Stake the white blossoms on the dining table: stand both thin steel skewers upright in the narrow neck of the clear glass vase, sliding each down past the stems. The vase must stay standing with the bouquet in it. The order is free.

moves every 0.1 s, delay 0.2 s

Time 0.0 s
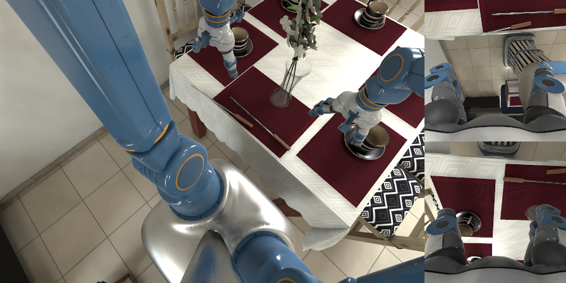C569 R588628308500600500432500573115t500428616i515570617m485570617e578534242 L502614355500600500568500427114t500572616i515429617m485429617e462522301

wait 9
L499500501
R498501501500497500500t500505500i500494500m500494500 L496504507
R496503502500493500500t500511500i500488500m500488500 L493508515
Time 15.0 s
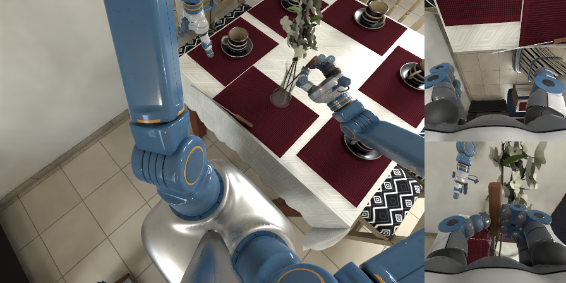C569 R572619350441481579581475554012t500482609i516516611m485517612e612585244 L485634394500600500568500427114t500572616i515429617m485429617e473538330

R501500498t500497499i500503499m500503499
R503501495t500491500i500509500m500509499
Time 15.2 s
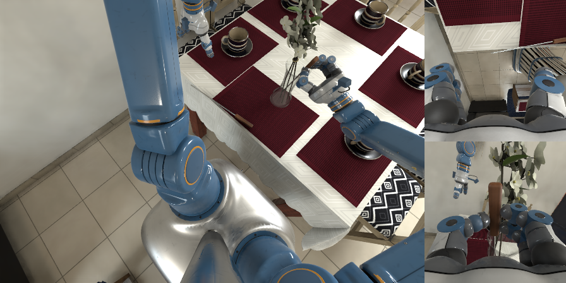C569 R573619350441481579581475554014t500480609i516517610m485518611e612585244 L485634394500600500568500427114t500572616i515429617m485429617e473538330

R506503490t500487500i500513500m500513499
R509506483499501500500t500489500i500512500
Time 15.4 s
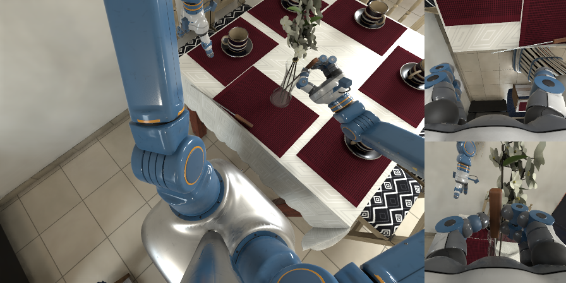C569 R573620349441481579581475554017t500479608i516518610m485519611e612585244 L485634394500600500568500427114t500572616i515429617m485429617e473538330

R510508478497502499500t500494499
R508510479493504498500
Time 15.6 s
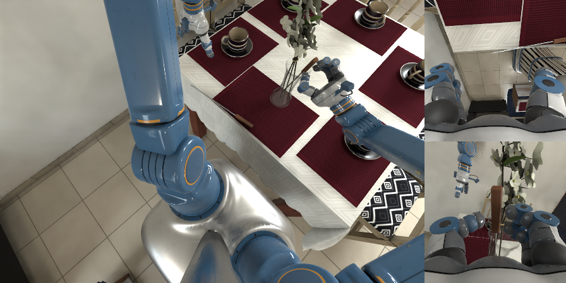C569 R575621346442481579581475554031t500472609i516525610m485526610e613585242 L485634394500600500568500427114t500572616i515429617m485429617e473538330

R503511482488506496500
R497512485486507495500
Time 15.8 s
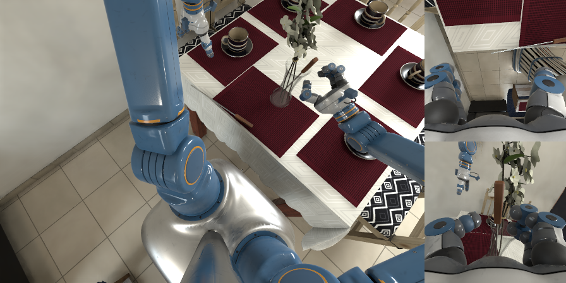C569 R577623341443485581582476553039t500468608i516529610m485530610e614584238 L485634394500600500568500427114t500572616i515429617m485429617e473538330

R493514487485507495500
R490515490483505495500
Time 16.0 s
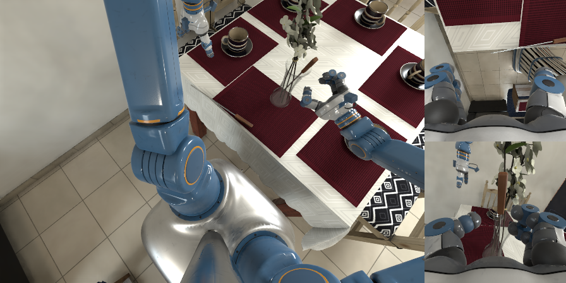C569 R577625338448495585584479550041t500468608i516531610m485531610e615580233 L485634394500600500568500427114t500572616i515429617m485429617e473538330

R488515492483504495500
R485516495483504494500
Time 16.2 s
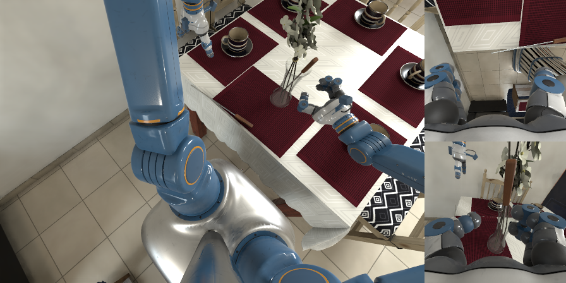C569 R575629335452507587586482549041t500468608i516531610m485531610e615575231 L485634394500600500568500427114t500572616i515429617m485429617e473538330

R482516496483503493500
R481516497483501492500
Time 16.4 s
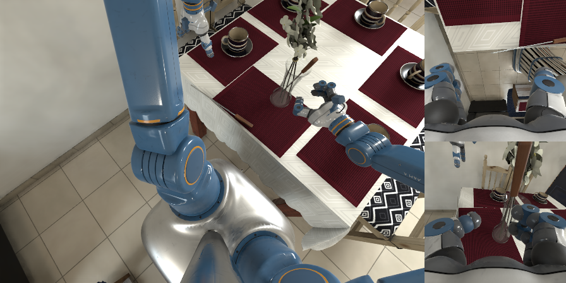C569 R572632333455520587586485548041t500468608i516531610m485531610e613571230 L485634394500600500568500427114t500572616i515429617m485429617e473538330

R480516499484500492500
R480516501484499492500
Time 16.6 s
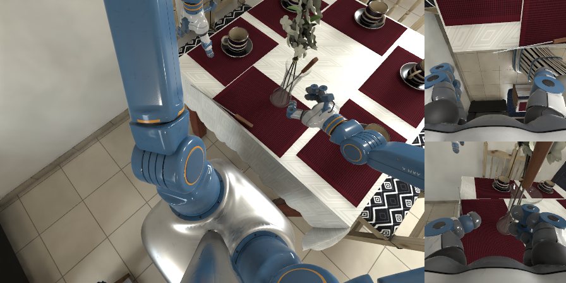C569 R568636333458534584586486548041t500468608i516531610m485531610e611566232 L485634394500600500568500427114t500572616i515429617m485429617e473538330

R479516502484499492500
R479516503484498491500
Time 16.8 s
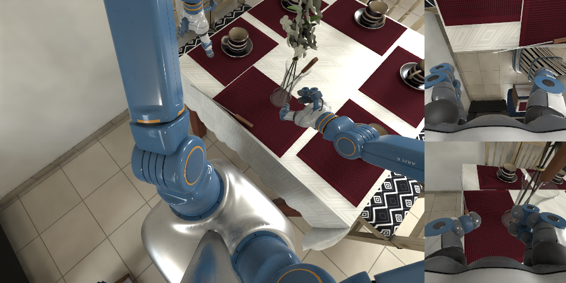C569 R564640333460547579585487550041t500468608i516531610m485531610e607561237 L485634394500600500568500427114t500572616i515429617m485429617e473538330

R479516504484498490500
R480517504484497490500
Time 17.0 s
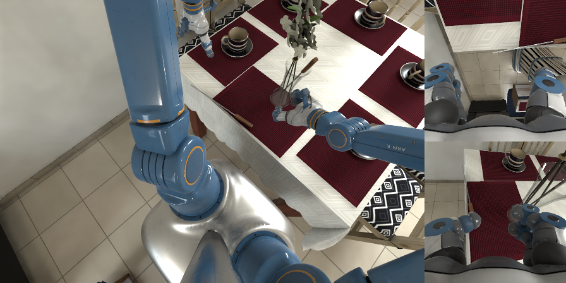C569 R559644333463558572584488553041t500468608i516531610m485531610e601556243 L485634394500600500568500427114t500572616i515429617m485429617e473538330

R479517504485497491500
R480517505485497491500
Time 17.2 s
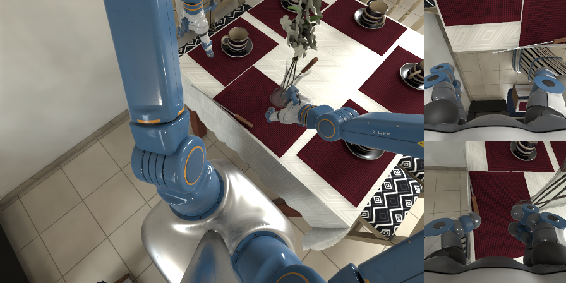C569 R554647334466570563582489556041t500468608i516531610m485531610e593552250 L485634394500600500568500427114t500572616i515429617m485429617e473538330

R480518506485496490500
R480518506485495490500
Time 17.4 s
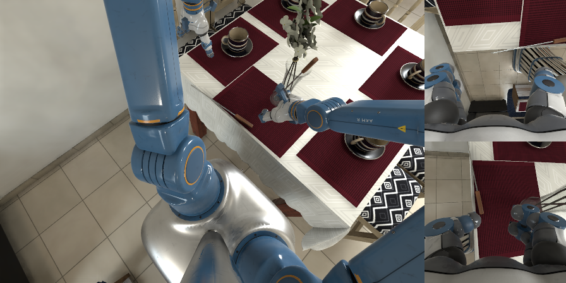C569 R550651335469578554580490559041t500468608i516531610m485531610e587551256 L485634394500600500568500427114t500572616i515429617m485429617e473538330

R480519506485495490500e474511527
R482519506486495490500
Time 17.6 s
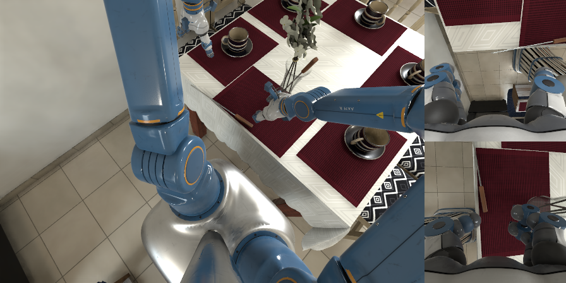C569 R546656337474586543577491563041t500468608i516531610m485531610e581551263 L485634394500600500568500427114t500572616i515429617m485429617e473538330

R483519506486495490500
R484520506486494490500
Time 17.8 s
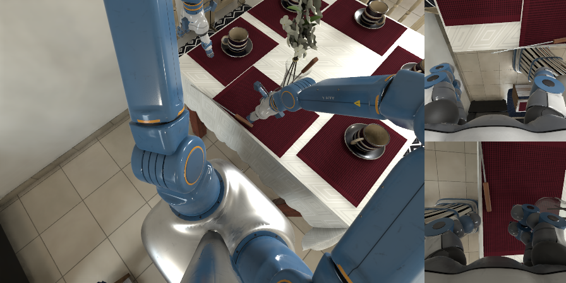C569 R541660338479593532574493567041t500468608i516531610m485531610e575554269 L485634394500600500568500427114t500572616i515429617m485429617e473537330

R486521505487494490500
R490520505488495490500
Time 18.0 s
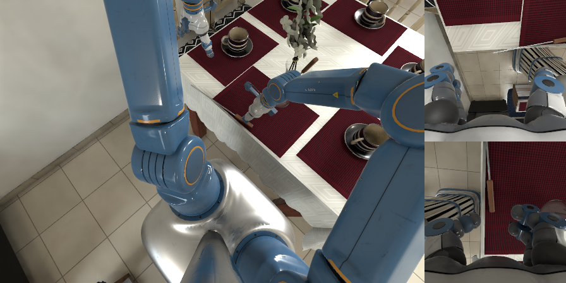C569 R538664340485597521570496571041t500468608i516531610m485531610e570558274 L485634394500600500568500427114t500572616i515429617m485429617e473537330

R493518504490496491500
R495517503493497494500
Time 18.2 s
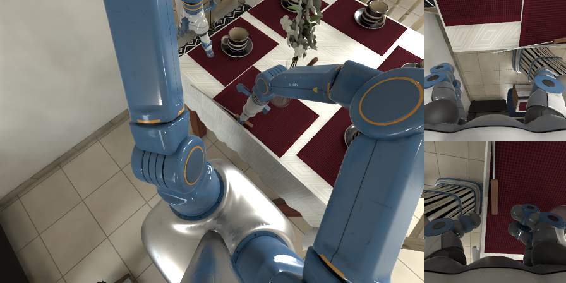C569 R535669341492599510567498575041t500468608i516531610m485531610e565564280 L485634394500600500568500427114t500572616i515429617m485429617e473537330

R497516502496498496500 L500499500
R499510501498499498500
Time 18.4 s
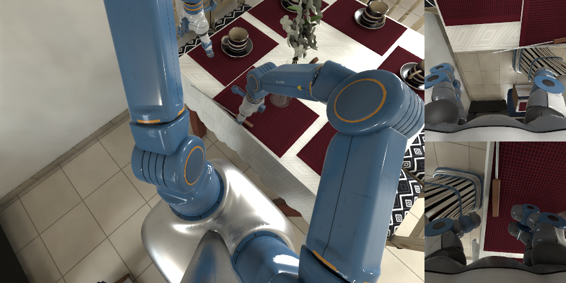C569 R533673342498600503564499577041t500468608i516531610m485531610e560570284 L485634394500600500568500427114t500572616i515429617m485429617e473537330

hold
R500500500
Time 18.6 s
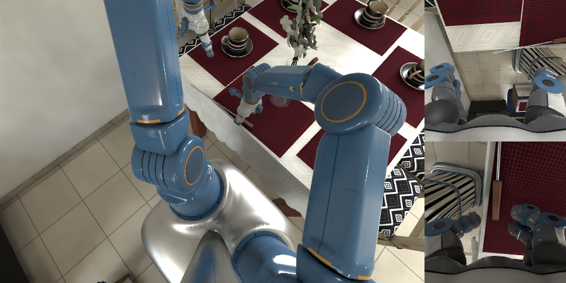C569 R533677342500600500563500577041t500468608i516531610m485531610e558574286 L485633394500600500568500427114t500572616i515429617m485429617e473538330

hold
hold
hold
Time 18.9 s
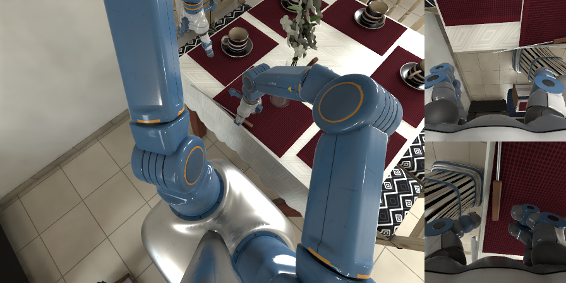C569 R533677342500600500563500577041t500468608i516531610m485531610e557575287 L485633394500600500568500427114t500572616i515429617m485429617e473538330

R500500500
R500500501
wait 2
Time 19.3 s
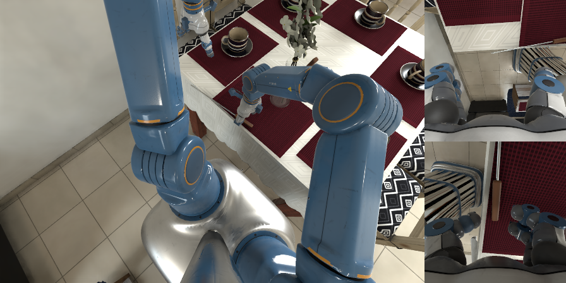C569 R533677342500600500563500577041t500468608i516531610m485531610e557575287 L485633394500600500568500427114t500572616i515429617m485429617e473538330

hold
R499508500t500505500i500494499m500494499e496504502
R498518501e495511504
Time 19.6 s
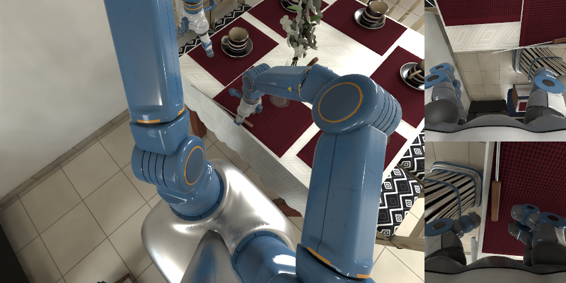C569 R533677342500600500563500577041t500468608i516531610m485531610e557575287 L485633394500600500568500427114t500572616i515429617m485429617e473538330

R498523502e496517505
R499523502501500501500t500505500i500495500m500495500e497517505
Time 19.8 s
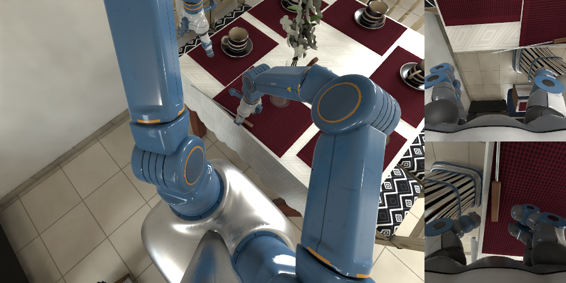C569 R533679343500600500563500577040t500468608i516530610m485531610e557576287 L485633394500600500568500427114t500572616i515429617m485429617e473538330

R499519500t500505500i500495500m500495500
R500512500500500500500i500495500
